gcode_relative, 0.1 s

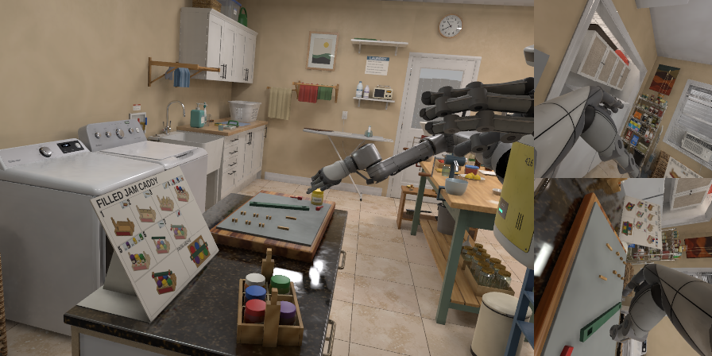R 616 -503 1085, 55 -43 -71, 62 79 0, 40, tips 12 12 134, 16 89 136, 7 47 80, -11 43 71. L 390 469 1435, 86 -37 -34, -49 -78 -40, 104, tips 9 10 133, 25 -112 135, 6 -113 135, -11 -113 131. Base. Camera 498 975 1465, 20 -95 -23, -97 -23 9

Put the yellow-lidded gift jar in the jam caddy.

T1 G91 G1 X1.2 Y-24.2 Z-0.8 A-0.3 B-0.1 C-2.4 S39.7
